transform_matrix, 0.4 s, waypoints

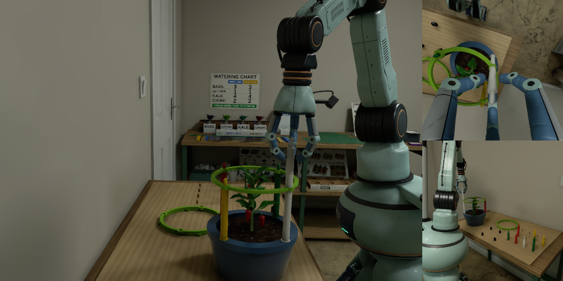R 300 313 1085, 1 0 -100, 25 97 0, 29, tips 0 -23 146, 19 11 146, -20 11 146. Base. Camera 458 1079 1257, 2 -98 -19, -100 -3 2
matrix: -0.969 0.245 0.013 0.300 0.245 0.969 -0.003 0.313 -0.013 0.001 -1.000 1.085; gripper: 0.029; thumb: 0.000 -0.023 0.146; index: 0.019 0.011 0.146; middle: -0.020 0.011 0.146
base: 0.000 0.000 0.000

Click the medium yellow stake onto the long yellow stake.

matrix: -0.969 0.245 0.013 0.300 0.245 0.969 -0.003 0.312 -0.013 0.000 -1.000 1.104; gripper: 0.034; thumb: 0.000 -0.025 0.146; index: 0.021 0.012 0.146; middle: -0.021 0.012 0.146
